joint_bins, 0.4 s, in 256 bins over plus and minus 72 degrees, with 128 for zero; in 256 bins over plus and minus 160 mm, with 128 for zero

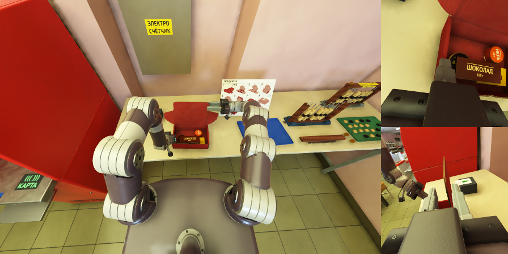R joints 16 76 7 49 -100 -101 49, 584 -114 281, 1 100 0, 100 -1 -3, 30. L joints -8 32 48 102 -3 -44 12, 472 126 99, 65 -12 -75, -2 -99 14, 0. Torso joints 788. Base. Head 0 54. Camera 13 -1 854, 58 0 -81, 0 -100 0

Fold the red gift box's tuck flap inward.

127 127 129 129 129 129 128 0 128 128 128 128 128 128 128 1 128 128 128 128 128 128
